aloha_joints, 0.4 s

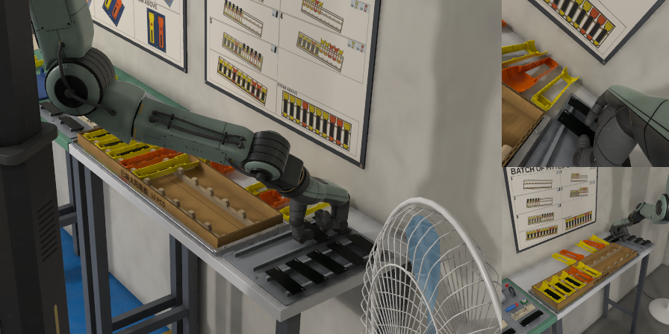R joints 77 5 73 36 -49 -61, 292 -455 8, 5 -8 -100, 83 -55 9, 10, tips 22 35 129, 24 75 131, 8 53 83, -13 49 74. Torso joints 829. Base. Camera -1048 -806 870, 83 31 -46, 36 -93 2
[1.348, 0.083, 1.268, 0.621, -0.859, -1.070, 0.08, 0.022, 0.035, 0.129, 0.024, 0.075, 0.131, 0.008, 0.053, 0.083, -0.013, 0.049, 0.074, 0.829, 0.000, 0.000, 0.000]

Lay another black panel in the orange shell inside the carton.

[1.341, 0.030, 1.457, 0.603, -1.010, -1.068, 0.00, 0.022, 0.040, 0.127, 0.024, 0.070, 0.129, 0.008, 0.053, 0.077, -0.013, 0.050, 0.070, 0.829, 0.000, 0.000, 0.000]
